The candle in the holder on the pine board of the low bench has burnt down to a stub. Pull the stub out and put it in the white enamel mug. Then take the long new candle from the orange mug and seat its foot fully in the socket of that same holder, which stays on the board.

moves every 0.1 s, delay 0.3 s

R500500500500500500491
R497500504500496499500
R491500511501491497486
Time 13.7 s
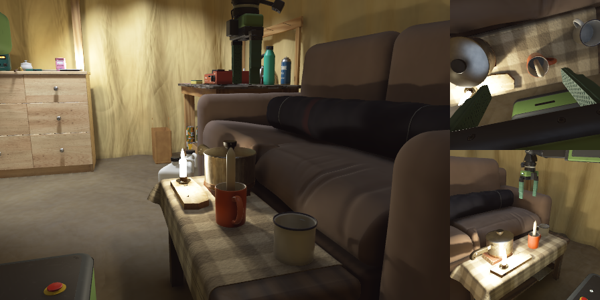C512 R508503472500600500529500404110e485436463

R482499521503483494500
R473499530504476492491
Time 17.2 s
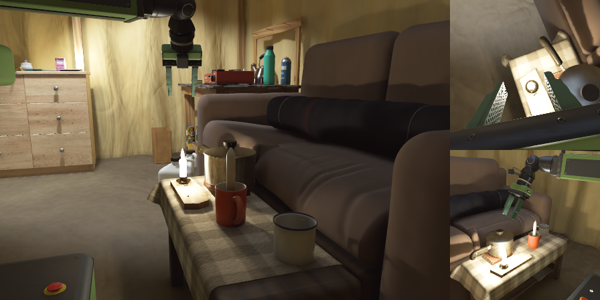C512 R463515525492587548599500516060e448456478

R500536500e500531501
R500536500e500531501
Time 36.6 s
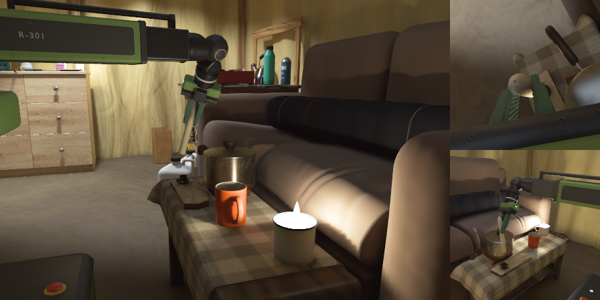C512 R467535533468582547595528516021e468479487

R500508500e500508501
R500517500e500517501
R500527500e500524502
R500534500e499529503
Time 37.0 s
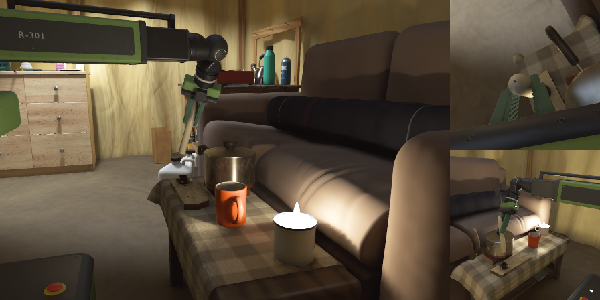C512 R467535533468582547595528516021e468480487

R500537500e499531504
R500536500e500531503
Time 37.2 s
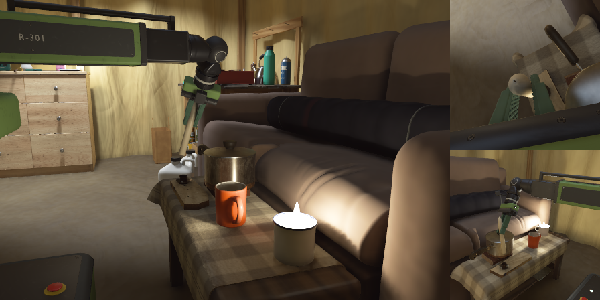C512 R467539533468583546595528516021e468483488

R500530500e502531499
R500521500e502523499
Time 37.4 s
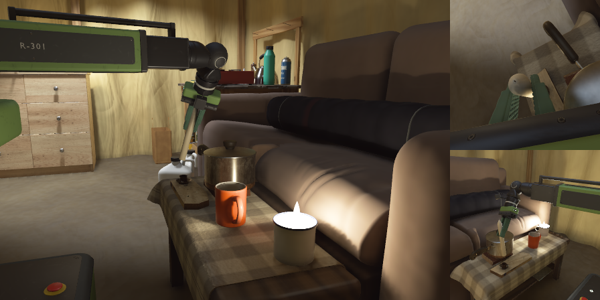C512 R467544533468583546595528515021e468488488

hold
hold
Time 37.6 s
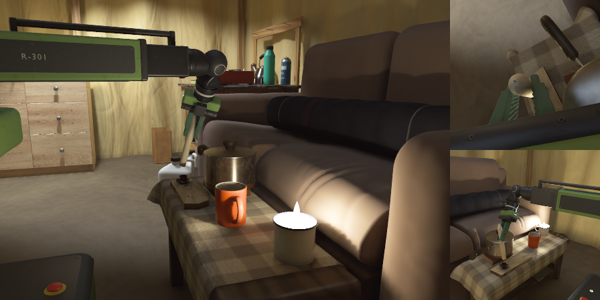C512 R467549533469583546595527515021e468493488

hold
hold
